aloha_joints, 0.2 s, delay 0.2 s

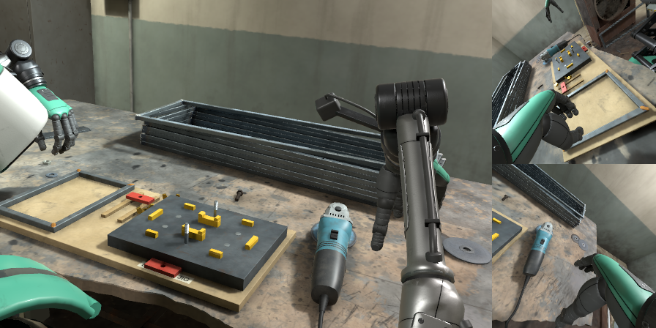R joints 107 66 -50 96 76 -91 23, 609 -346 203, 0 1 -100, 100 5 0, 96, tips 15 -12 123, 21 106 124, 4 106 125, -13 107 122, -28 104 102. L joints 109 62 -59 55 110 -108 -72, 576 447 127, -6 1 -100, -25 97 3, 26, tips 16 -29 123, 21 -68 125, 4 -71 125, -12 -72 122, -28 -74 109. Torso joints 75. Base. Camera 6 -509 500, 77 53 -35, 59 -80 7
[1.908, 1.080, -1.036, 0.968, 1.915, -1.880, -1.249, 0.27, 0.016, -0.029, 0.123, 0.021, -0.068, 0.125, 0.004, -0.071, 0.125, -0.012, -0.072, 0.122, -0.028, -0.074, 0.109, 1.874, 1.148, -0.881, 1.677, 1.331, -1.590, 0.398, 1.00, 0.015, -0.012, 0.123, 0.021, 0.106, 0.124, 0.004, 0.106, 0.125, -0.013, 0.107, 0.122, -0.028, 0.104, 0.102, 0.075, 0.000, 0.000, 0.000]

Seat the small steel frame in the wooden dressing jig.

[1.839, 1.095, -1.116, 0.938, 1.947, -1.822, -1.383, 0.35, 0.015, -0.022, 0.124, 0.021, -0.071, 0.125, 0.004, -0.071, 0.126, -0.012, -0.072, 0.122, -0.027, -0.073, 0.109, 1.876, 1.148, -0.880, 1.676, 1.332, -1.591, 0.397, 1.00, 0.015, -0.012, 0.123, 0.021, 0.106, 0.124, 0.004, 0.106, 0.125, -0.013, 0.107, 0.122, -0.028, 0.104, 0.102, 0.074, 0.000, 0.000, 0.000]
